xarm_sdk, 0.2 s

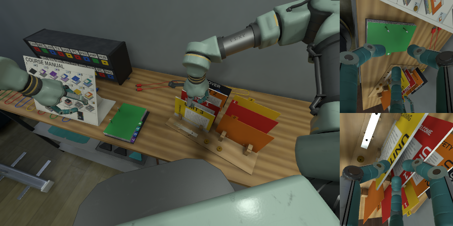R 481 -218 199, 15 -16 -98, 65 -72 22, 24, tips 0 -20 147, 17 10 147, -17 10 146. L 546 255 234, 30 -34 -89, 94 25 23, 40, tips 0 28 147, 24 -14 146, -24 -14 146. Base. Head -13 52. Camera 100 -16 653, 60 -14 -79, -23 -97 0
right.set_servo_cartesian([481.4, -218.2, 198.8, 167.4, -0.1, 42.1])
right.set_gripper_position(141)
right.move_thumb(0.0, -19.8, 146.9)
right.move_index(17.2, 9.6, 146.9)
right.move_middle(-17.0, 10.1, 146.5)
left.set_servo_cartesian([545.9, 254.5, 234.4, 165.8, 23.1, 99.3])
left.set_gripper_position(239)
left.move_thumb(0.0, 28.1, 146.7)
left.move_index(24.2, -14.0, 146.4)
left.move_middle(-24.2, -14.0, 146.4)
base.move(0.0, 0.0, 0.0)
head.move(-13.1, 52.1)

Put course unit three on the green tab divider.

right.set_servo_cartesian([483.7, -220.1, 195.1, 169.4, 0.2, 42.1])
right.set_gripper_position(139)
right.move_thumb(0.0, -19.9, 146.0)
right.move_index(16.7, 9.7, 146.8)
right.move_middle(-17.6, 10.0, 146.1)
left.set_servo_cartesian([545.8, 254.5, 234.5, 165.7, 23.1, 99.3])
left.set_gripper_position(242)
left.move_index(24.3, -14.3, 147.0)
left.move_middle(-24.3, -14.3, 147.0)
